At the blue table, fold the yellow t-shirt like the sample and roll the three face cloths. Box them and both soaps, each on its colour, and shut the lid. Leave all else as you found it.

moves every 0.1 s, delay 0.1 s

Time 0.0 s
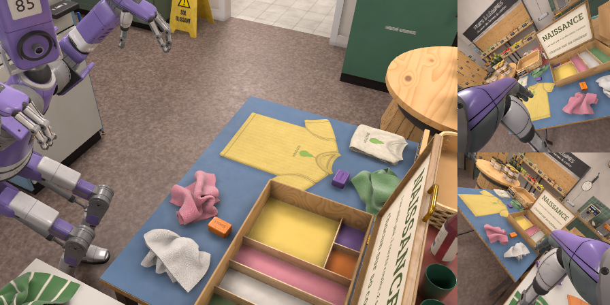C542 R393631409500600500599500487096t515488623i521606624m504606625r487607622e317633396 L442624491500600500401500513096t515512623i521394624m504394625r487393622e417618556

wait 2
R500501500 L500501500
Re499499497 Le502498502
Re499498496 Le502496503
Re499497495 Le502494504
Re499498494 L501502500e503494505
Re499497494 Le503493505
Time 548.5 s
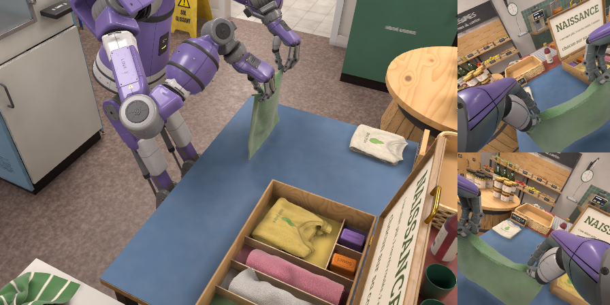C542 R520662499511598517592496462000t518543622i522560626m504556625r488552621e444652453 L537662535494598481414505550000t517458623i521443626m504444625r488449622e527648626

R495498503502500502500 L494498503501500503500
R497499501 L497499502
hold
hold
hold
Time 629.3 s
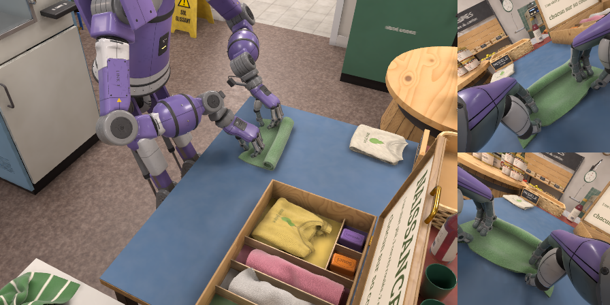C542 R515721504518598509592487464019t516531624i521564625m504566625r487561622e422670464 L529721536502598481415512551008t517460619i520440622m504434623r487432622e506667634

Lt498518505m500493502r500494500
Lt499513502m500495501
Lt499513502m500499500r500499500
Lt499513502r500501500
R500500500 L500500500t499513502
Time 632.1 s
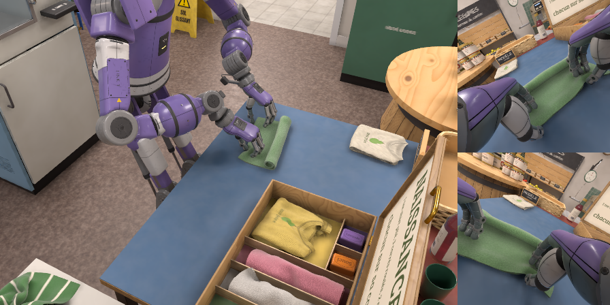C542 R515721505517598510592487464021t515529624i521564625m504566625r487561622e422670464 L523721540501598482411509546035t514478624i521428625m504428625r487428622e502669636

Ri500503500m500502500r500507500 L502504499t503473493i500513497m501507498
R502501499i500501500m500500501r500505500 L502504499499500499500t504463485i499520494m501511496r500503500
R502501499t500500501 L501503500i499517494m500511497r500503500
Rt500506499i500497499m500499499r500496500 L501503500t502487494i500511497m500507499r500504500
R502501499t501519495i500490497m500496498r500494500 L502503500500500500500t501491497i500509498r500504500
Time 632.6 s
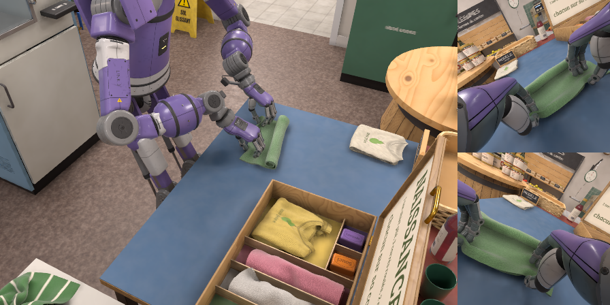C542 R515721504517598510592487464025t515526624i521566625m504566625r488567622e422670464 L524722540502598481412511546001t516455619i520439623m504439622r488435621e502669636

Rt503530488i499483495m500492497 Lt501494499i500508499m500502501r500505501
R502500499500500499500t503529487i499484494m500491497 L501503500500500500500t500498500i500506499r500505501
Rt502515494i500491497m500495499r500497500 L501503500t500500501i500505499r500505500
R502501499t501507498i500495499m500498500 L501504500500500500500t499502501i500504499
Ri500494499m500497500r500497500 Lt499501501r500502499
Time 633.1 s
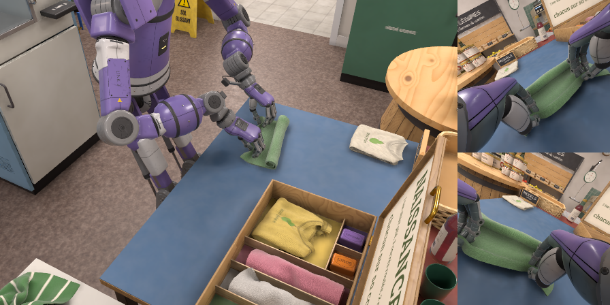C542 R516721504518598510592486464002t516543621i521559623m504561624r488560622e423670464 L525722539503598481412512546002t517458621i521440624m504441624r488441622e502669636

R502500499r500497500 L501504500t500497500i500505499
Rt501511496i500491498m500495499 L501504500499499500500t500493498i500507498m500501500r500501500
R502501499t502515494i500489496m500494498r500498500 Lt502483493i499512496m500504499r500502500
Rt501510497i500492498m500496499r500498500 L501504500t502477488i499516493m500507498r500502500
R502501499t501513495i499490497m500495498 Lt504471484i499520491m500508497r500503499
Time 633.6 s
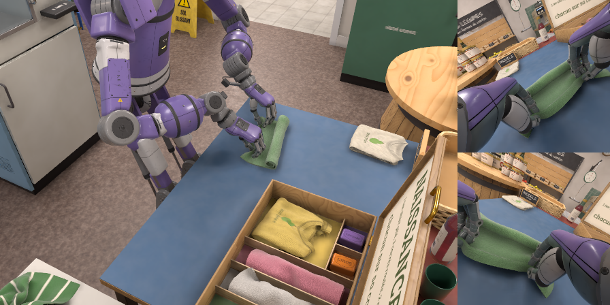C542 R517721504518598510592486464002t516542622i521558624m504559624r488556622e423670464 L525722539505598480412514545001t516458622i521441625m504443623r488443621e501669636

Rt502518492i499487495m500493497r500498500 L501504500500500500500t504470482i499522490m501509496r500503499
R502501499t503523489i499484494m501492497 L501504500t504468481i498523490m501509497r500503499
Rt503526486i499482492m501491496 L501504500m501509496
R502501499t504530483i499480490m501489495r500499500 L502504500500500500500t504467480i498524489m500509496
Rt505534480i500477489m500488495 Li498525489m500510496
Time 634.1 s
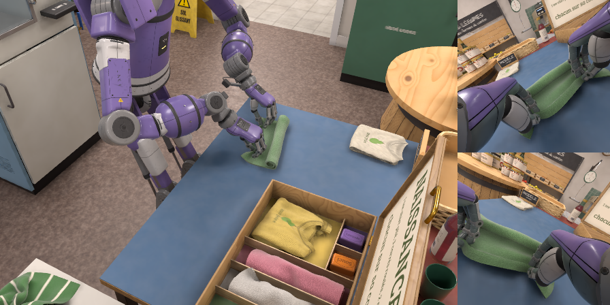C542 R517721503518598510592486464001t515542622i519558625m504558625r488554622e424670464 L526722539505598480412514545000t517457622i522441625m505444623r488446619e501670635

L501504500r500501500
Rm500487494r500499500
Rt504534479i497476489m501487494 Lt505466479i499526488
Rr500499500 Lr500501500
Ri498475488
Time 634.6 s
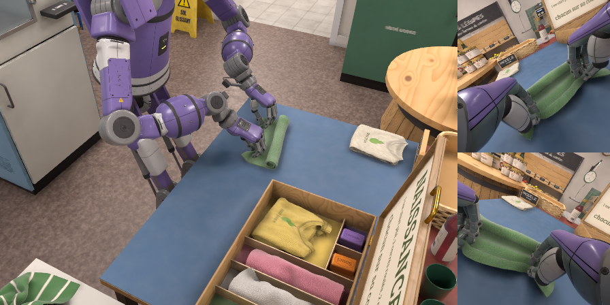C542 R518721503518598510592486464000t516542622i521558625m503558625r488553622e424670464 L526722539506598479412515545000t517457622i522441625m504445623r488448619e501670635

Rt505535479m502487494r500499500 Lm501510496
R500502500499500500500
hold
Lt504466479r500501500
R501499499501500502500 L501501500501499502500
R501494499502498504500 L502497499502498504500e508497496
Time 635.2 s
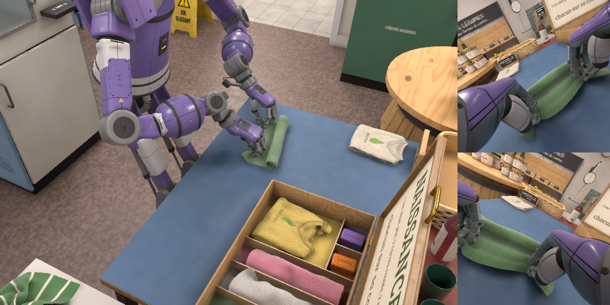C542 R518721503519598509592486464000t517543622i521558625m504558625r488552622e424670465 L526722539506598479412515545000t517457622i523441625m505446623r488448619e501670635

R503490499503497506500m501486494 L503492498503498506500r500501500
R505488499503496508500t503529484i498478491m501488495 L505488497504498508500t504468482i496524489
R507488499503496509500t502523489i499483493m500491496 L506488497504497509500t502474487i497520492m499507497r500500501
R508488499503495509500t500516494i497487495m500493497r500499500 L507488497504497509500t501481492i497515494m499505498r500499501
R509488498503495509500 L508488497504497509500t501485494i496513495m500505498
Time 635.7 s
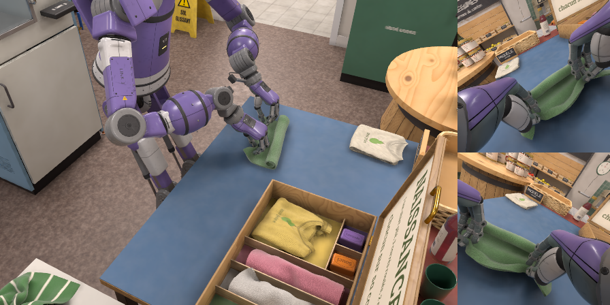C542 R520716503505599514595499469001t518542623i524557625m504557625r488552622e432666461 L528717538494599485409501541000t516456622i525443625m504445624r488449620e508668631

R509489497503496510500 L509489497504497509500
R510490497503496510500 L509490497504497509500t502485494
R510491498503496509500 L509491497504497509500
R511493498502497509500m500493497 L511493497504498509500
R512494497502497510500 L512494496504498509500
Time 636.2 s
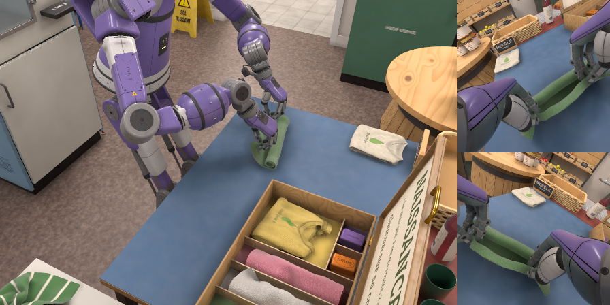C542 R524711502487597519596517477001t517541623i521557625m504557625r488551622e443661459 L532712536479597491408483536000t515457623i522443625m504445625r488448620e514665625

R513495497502496510500 L513495496504498509500
R514496496502496509500 L514496496504498509500
R511497497502498507500 L511497498503498507500
R506498499501499504500 L505499499
hold
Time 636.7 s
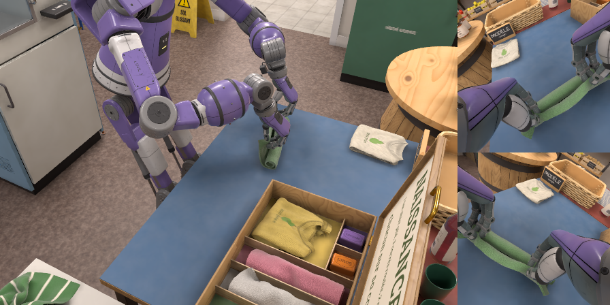C542 R529708501472594521593531483001t517541623i521557625m504557625r488551622e452658461 L538710535466594496410469532000t515457623i522443625m504445625r488448620e517664620

L500500500500500500500
hold
hold
R503502499500500502500 L503500499501500502500
R506502498501499504500 L506500498501500504500
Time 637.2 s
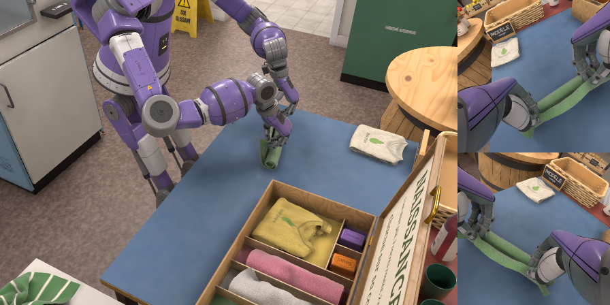C542 R530708501471593520593533483001t517541623i521557625m504557625r488551622e453658462 L538709535465594496411468531000t515457623i522443625m504445625r488448620e518664619

R508502498501499505500 L509500498502500505500
R508502498501499504500 L508500498502500505500
R508502498501499504500 L508500497501500504500
R508503498501500504500 L507501498501500503500
R508503499500500503500 L508503498501500503500
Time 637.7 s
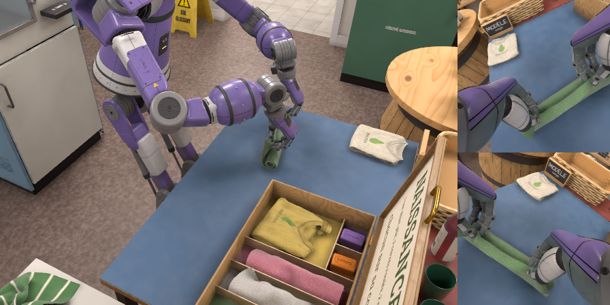C542 R533709500464591521591540485001t517541623i521557625m504557625r488551622e458657464 L541709534458591498413460530000t515457623i522443625m504445625r488448620e520662616

R507502498500500503500 L507503498501500503500
R504501499
L501500500
hold
R500500500
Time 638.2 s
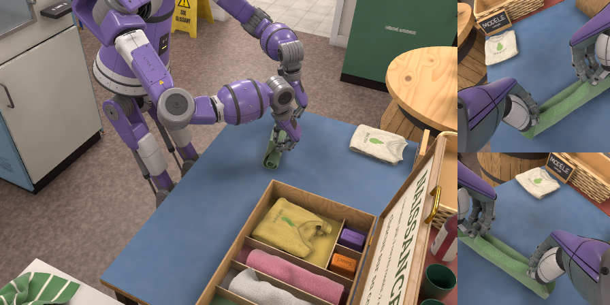C542 R535710499460589522589544485001t517541623i521557625m504557625r488551622e462656466 L544710534454589499415457530000t515457623i522443625m504445625r488448620e521662613

L501501500
R502501499 L502501499501500501500
R504501499500500501500 L504501499
R505502499501500502500 L505501499501500501500
R505502499 L505501499500500502500
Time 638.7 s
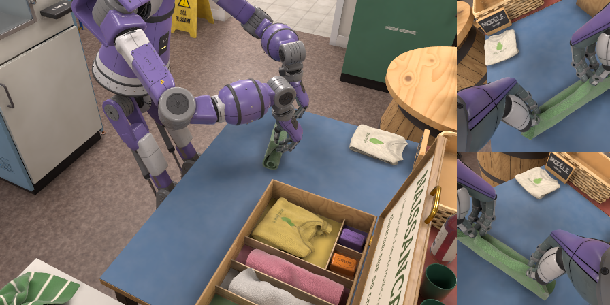C542 R536710499459589522588544485001t517541623i521557625m504557625r488551622e463656467 L545710533454589500415456530000t515457623i522443625m504445625r488448620e521662613

R505501498500500502500 L505501498
R504501499 L504500498500500501500
R502501499 L502500499
hold
hold
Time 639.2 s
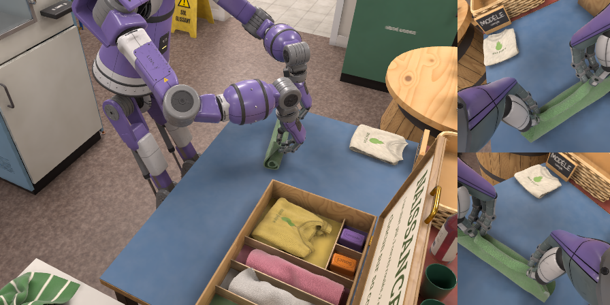C542 R538711499457588522587547486001t517541623i521557625m504557625r488551622e466655469 L547711533452588500416454529000t515457623i522443625m504445625r488448620e522661611

R500500500
Rt500517493
R501500500t500512495i499490497m500495498r500501500 L501500500t502489496i498510497m500504499r500498501
R501500500500500499500t499502499i499497499m500499499r500506500 L501500500500500499500t501500500i498503499m500499500r500495501
Rt498495501i500501500m500502500r500508500 L501500499t500507501i499499500m500497500r500493501
R501500500500500499500t498494501i500502500m500503500r500507500e499497497 L501500500500500499500t501507501m500497500
R501499500500500498500t498492501i500505500m500505500r500505500 L501500500499500499500t501509501i500496500m500495500r500495500
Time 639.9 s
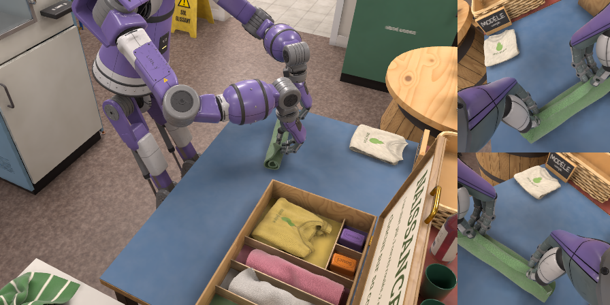C542 R539711499458588522588546485005t516538624i521557625m504558625r488557622e465655469 L547711533452588500416455529004t514462624i521443625m504443625r488443621e522661611

R502499500t499496500i500503500m500502500 L501500500499500498500t500504501i500497500m500497501
R501500500500500500500t500496500i500504500m500503500r500504500 L501500499500500500500t500504500i500495500m500496500r500496500
R502500500500500501500t500498500i500502500 L502500499t500502500i500497500m500498500
R502500500500500502500t500496500i500504500m500504500r500504500 L502500499501500502500t500504500i500496500m500496500r500496500
R502500500501500503500t500498500i500502500m500502500r500502500 L502501499501500503500t500502500i500498500m500498500r500498500
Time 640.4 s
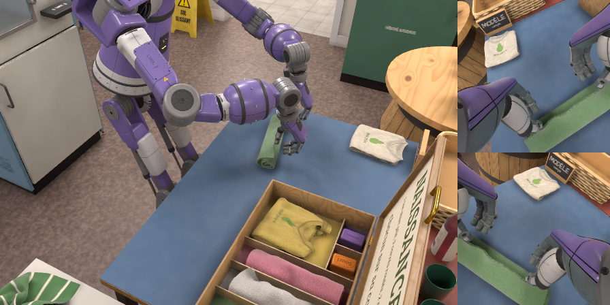C542 R539711499459588522588545485017t515531624i521563625m504563625r488563622e466654468 L548711532453588500416455530017t515469624i521437625m504437625r488437621e522661611

R502500500501500503500t500496500i500504500m500504500r500504500 L502500499501500503500t500504500i500496500m500496500r500496500
R502500499500500503500t500498500i500502500m500502500r500502500 L502500499501500503500t500502500i500498500m500498500r500498500
R502500500500500503500t500495500i500505500m500505500r500505500 L502500499501500502500t500505500i500496500m500495500r500495500
R501501500500500503500t500498500i500502500m500502500r500502500 L501500499501500502500t500502500i500498500m500498500r500498500
R501501500501500503500t501495500i500505500m500505500r500505500 L501500500501500503500t500505500i500495500m500495500r500495500
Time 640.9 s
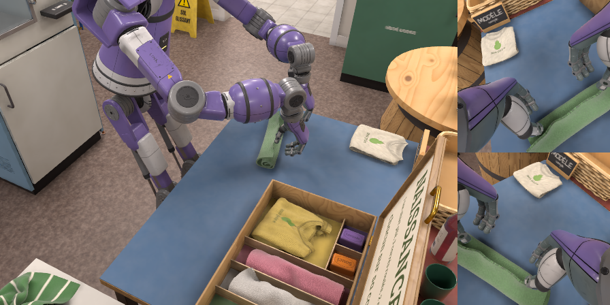C542 R540711498453585523585551486029t514525624i521569625m504569625r488569622e469653471 L548711532448586502418450529028t515475624i521432625m504431625r488431621e523660608

R501500500501500503500t501498500i500502500m500502500r500502500 L501501500501500503500t500502500i500498500m500498500r500498500
R501500500500500503500t500495500i500505500m500505500r500505500 L501501500501500503500t500505500i500495500m500495500r500495500
R500501500500500503500t500498500i500502500m500502500r500502500 L500501500501500503500t500502500i500498500m500498500r500498500
R500501500501500503500t500495500i500505500m500505500r500504500 L500500500501500503500t500505500i500495500m500495500r500495500
R501501500501500503500t500498500i500502500m500502500r500502500 L500501500501500503500t500502500i500499500m500499500r500498500
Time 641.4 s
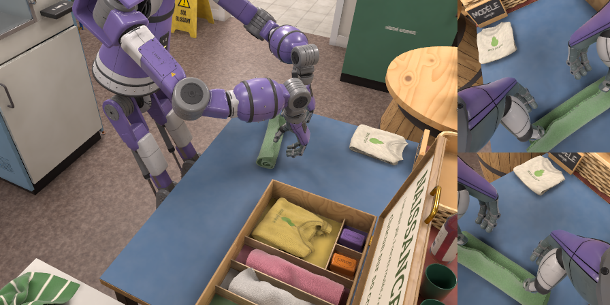C542 R540711498448582524582555486039t515520624i521574625m504574625r488574622e472652473 L548711532443582503421445528038t515480624i521426625m504426625r488425621e524660606

R501501500500500503500t500495500i500504500m500505500r500505500 L500501499501500503500t500505500i500495500m500495500r500495500
R500501500500500503500i500503500 L500501499501500503500
Li500497500m500497500
hold
hold
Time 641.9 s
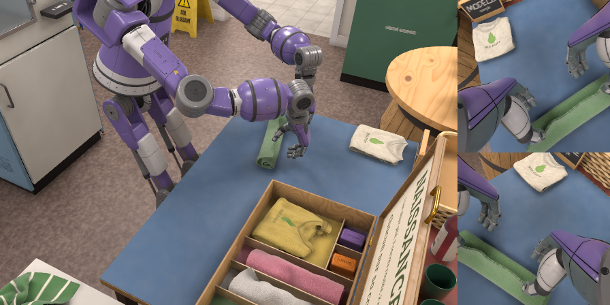C542 R540711499445580524580558487048t515515624i521578625m504579625r488579622e474651474 L548711532440580504423442527048t514484624i521421625m504421625r488421621e524660604

R502501500 L502501500
R504501499 L504501500
R505500498500500499500 L505500499500500499500
R505499498 L505499499
R504499498500500499500 L505499499500500499500
R505499498500500499500m500499500r500499500 L505499499499500499500i500501500m500501500r500501500
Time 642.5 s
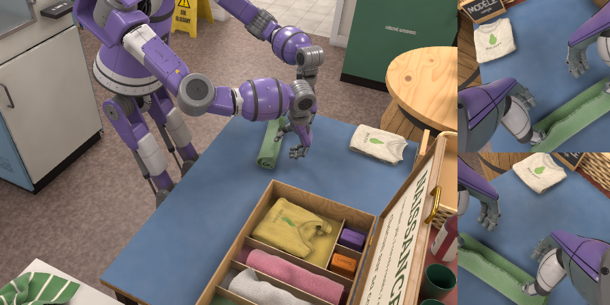C542 R542711498446581524580558487048t515515624i521578625m504579625r488579622e475650475 L550711532441581504423442527048t514484624i521421625m504421625r488421621e524659603

R505499498500500498500 L505499500499500498500e503496501
R505498498 L505498500
R504498498499500499500 L505497500
R504498498499500499500 L504498500500500499500
hold
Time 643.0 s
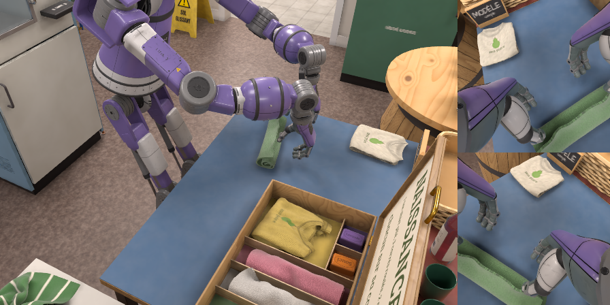C542 R544711497448582524582556486048t515515624i521578625m504578625r488578622e476649476 L553710531443582503422444528047t514485624i521422625m504422625r488421621e525658603

R501499499
hold
hold
R498499500500500498500t500499500i500501500m500502500r500502500 L499499500499500498500t501502500i500498500m500498500r500498500
R497498501500500496500t500497500i500503500m500503500r500503500 L497498501498500497500i500497500m500497500r500497500
R495498501499500496500i500503500m500503500r500504500 L495498502498500496500t500504500i500496500m500496500r500496500
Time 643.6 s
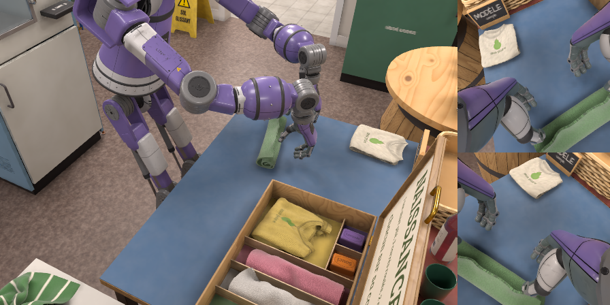C542 R545710497449583524583555486049t515515624i521579625m504578625r488579622e476649475 L553710531444583503421446528048t515485624i521422625m504422625r488421621e525658604

R495498501499500496500r500502500 L494498501499500496500t500502500i500498500m500498500r500498500
R494499502499500496500t500497500i500503500m500503500r500503500 L494499501499500496500t500504500i500496500m500497500r500497500
R494499501500500496500i500502500r500502500 L494499501498500496500t500502500i500498500
R493499502500500496500t500496500i500504500m500504500r500504500 L493499501498500496500t500505500i500496500m500496500r500496500
R493499501499500496500t500498500i500502500m500502500r500502500 L493499501498500496500t500502500i500498500m500498500r500498500
